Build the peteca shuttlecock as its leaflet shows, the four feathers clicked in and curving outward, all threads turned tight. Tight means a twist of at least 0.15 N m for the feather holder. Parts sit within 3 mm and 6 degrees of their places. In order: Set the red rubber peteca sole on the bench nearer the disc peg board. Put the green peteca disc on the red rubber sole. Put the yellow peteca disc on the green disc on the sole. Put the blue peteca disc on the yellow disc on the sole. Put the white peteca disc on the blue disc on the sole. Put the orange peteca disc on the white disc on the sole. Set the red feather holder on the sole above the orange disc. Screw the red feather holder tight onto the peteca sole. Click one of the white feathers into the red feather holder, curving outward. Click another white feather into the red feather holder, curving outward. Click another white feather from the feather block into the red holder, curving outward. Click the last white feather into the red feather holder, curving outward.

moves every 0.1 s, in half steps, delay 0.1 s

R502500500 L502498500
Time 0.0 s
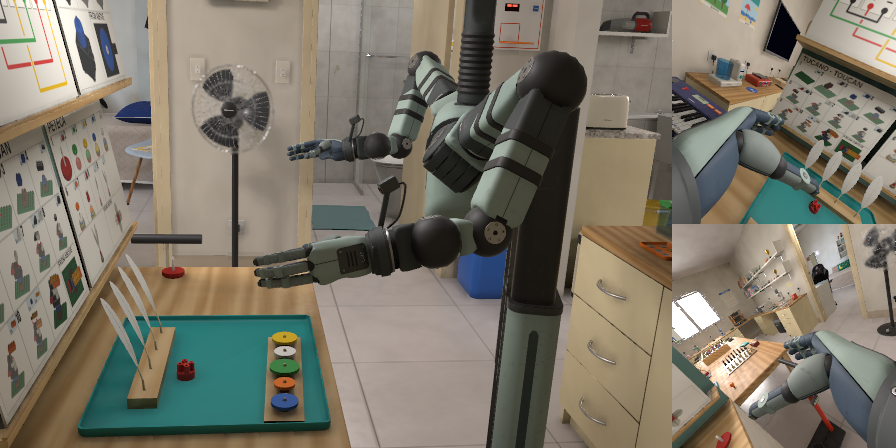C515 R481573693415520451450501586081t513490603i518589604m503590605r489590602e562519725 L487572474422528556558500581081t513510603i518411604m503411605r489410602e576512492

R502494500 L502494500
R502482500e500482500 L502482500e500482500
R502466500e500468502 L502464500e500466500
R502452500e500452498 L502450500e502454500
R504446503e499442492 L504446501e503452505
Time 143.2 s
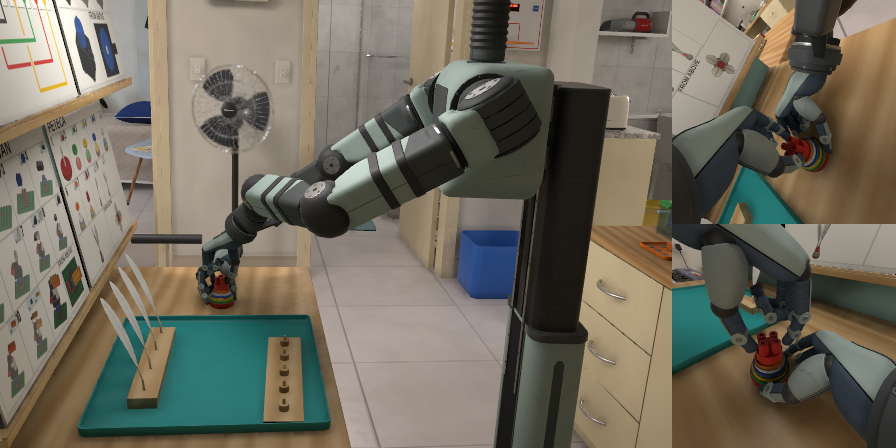C515 R445636595533570437411500454028t515511605i514565605m506538553r491537547e506569636 L447625591500600500592500461016t513480604i513440605m505463562r491466555e502566518

Lt500499500i500501500m499500500r500500501
Lt499505501i499496501m500500501
Lt500498500i500503500m500500501r500500501
Lt502480494i503520494m500500498r500500498
Lt504466485i505532485
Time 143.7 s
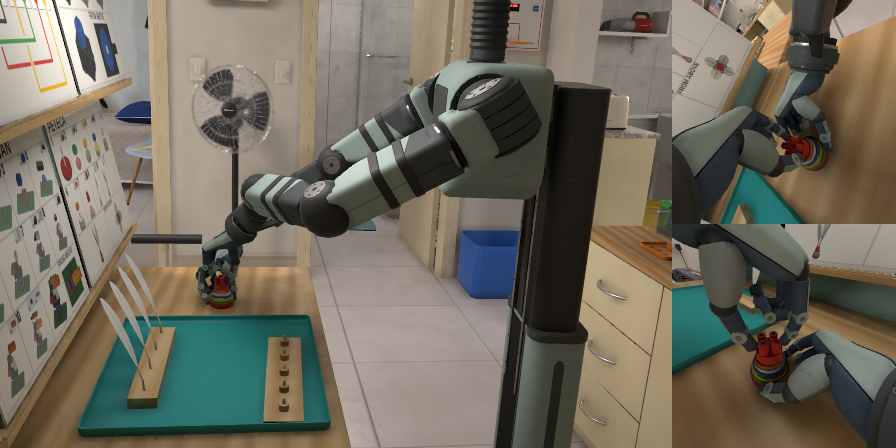C515 R445636595533570437411500454028t515511605i514565605m506538553r491537547e506569636 L447625591500600500591500459009t513476604i513446604m505463562r491466555e501566517

Lt500499500i499500500m500500501r500500501
Lt500488496i501512496m500500499r500500499
Lt503475488i504524488m500500497r500500498
Lt502480492i503520492m500500497
Lt501488496i502512496m500500497r500500498
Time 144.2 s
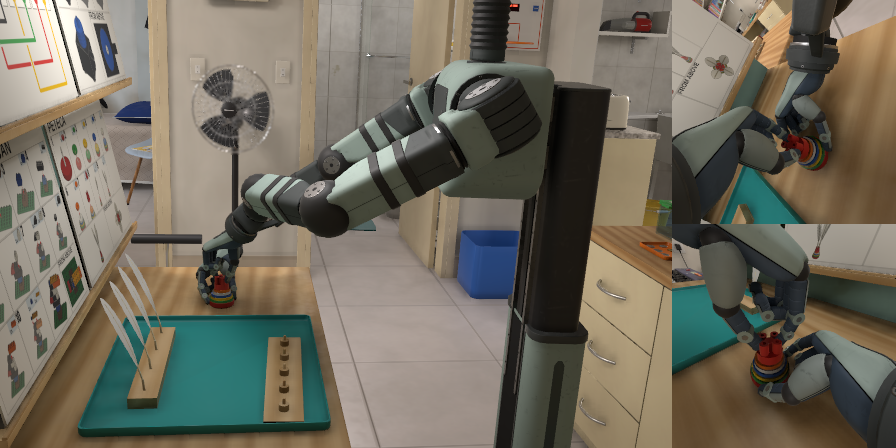C515 R445636595533570437411500454028t514511605i514565605m506538553r491537547e506569636 L447625591500600500591500459003t513471603i513449604m505463559r491466553e501566517

Lm500500497r500500498
Lr500500498
Lm500500498r500500498
L503500499500504500500m500500498r500499498
L503498499500510500500
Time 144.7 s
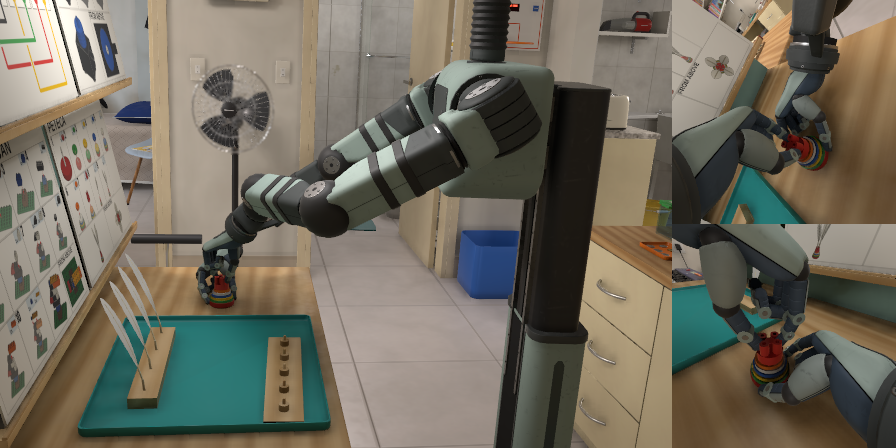C515 R445636595533570437411500454028t514511605i514565605m506538553r491537547e506569636 L447625591500600500591500459004t513472603i514448604m505463555r491466550e501566517

L503498499500516500500e500500496
L503498499500518500500t501483493i503516493m500499498r500499498
L503500499502516501500t501480491i503520491
L503500499502516501500t501477489i504523488
L504498500500518500500t500474487i502526486
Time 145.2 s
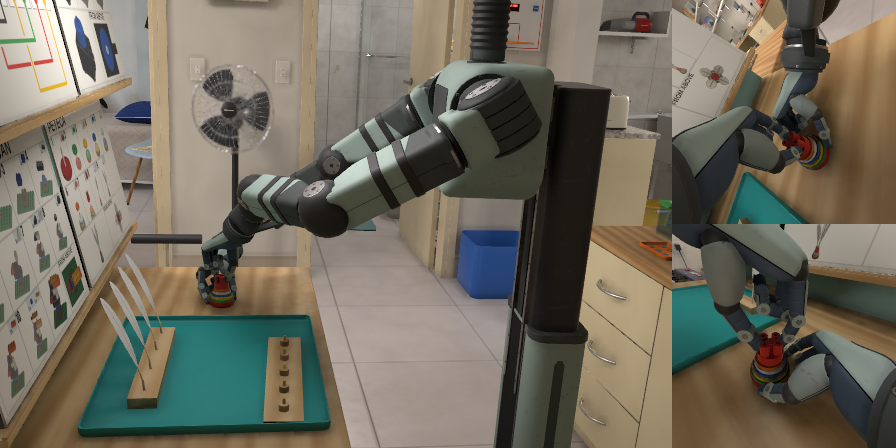C515 R445636595533570437411500454029t514510605i514565605m506538553r491537547e506569636 L446625591499600500585501448003t518471603i518448604m505462553r491464547e501565516

R505496498 L501498498500498500500t499471485i501529483
hold
L501498496t502470484i506530483
hold
hold
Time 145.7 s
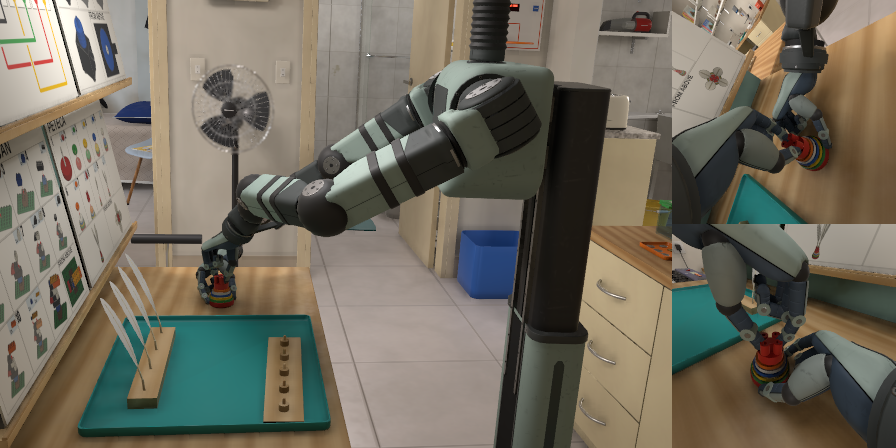C515 R445635595533570437411500454028t514511605i514566605m506538553r491537547e506569636 L447625591499600500585501447001t515469603i514449604m505462552r491464547e501565515

hold
Lt501478489i504524488m500500502r500500501
Lt499495498i501508497m500500504r500501504
Lt497510502i499494501m500502507r500502508
Lt497512501i499491501m500501505
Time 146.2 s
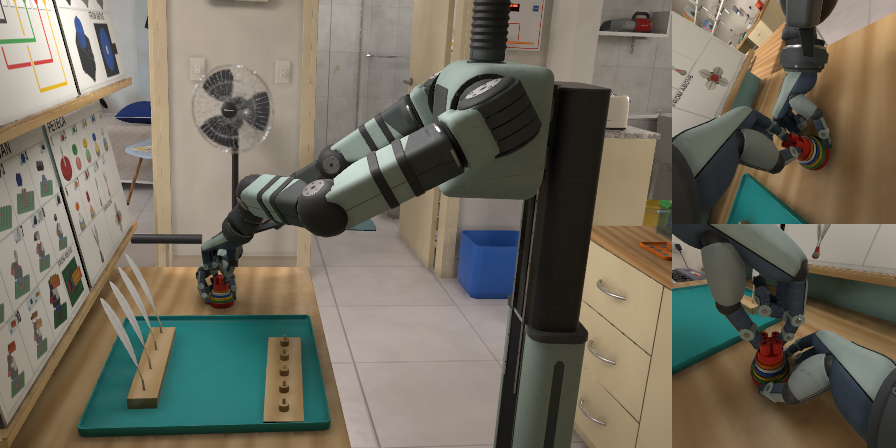C515 R445636595533570437411500454028t514511605i514566605m506538553r491537547e506569636 L446625590499600500585501447004t515472603i513448604m505463555r491465550e501565515

Lt497511501i499490501
Li500494500m500500502
Lt500501500i500499500m500500502
L503496499t501500500i500501500m500500503
L503484499t501501500i500498500
L501468496i500499500
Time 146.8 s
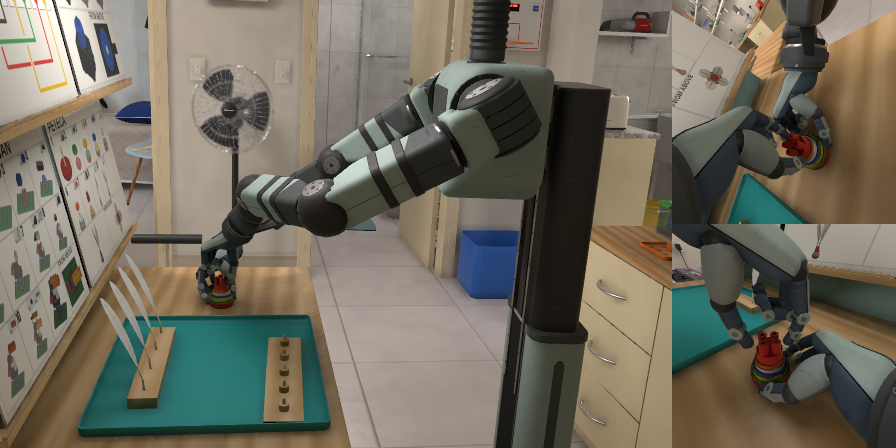C515 R445636595533570437411500454028t514511605i514566605m506538553r491537547e506569636 L446625590499600500585501447019t513483604i513439605m505464562r491466555e501564515

L499456485t500505500i500495500
L498452476t500502500i500499500e494490483
L498458476t500504500i500496500e496492483
L499468478t500504500i500497500e496492488
L500480487t500503500i500497500
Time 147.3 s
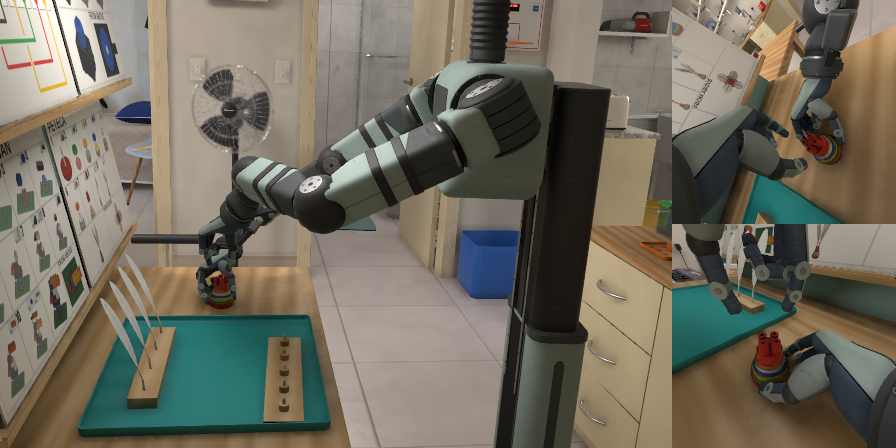C515 R445636595533570437411500454028t514511605i514566605m506538553r491537547e506569636 L446614586499600500585501447025t513487604i513434605m505464562r491466555e499562511

hold
hold
hold
Lt500502501i500497501m500500503
Lt500508501i502490501m499497517
Lt500515500i504484500m499479535
